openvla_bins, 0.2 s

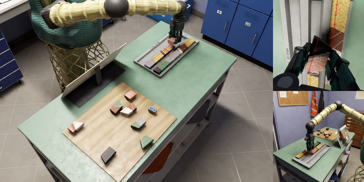R 259 -353 1727, 0 64 77, 58 63 -52, 47. Base. Camera 1210, 0 -64 -77

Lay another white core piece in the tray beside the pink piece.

139 113 151 127 107 102 90 128 128 128
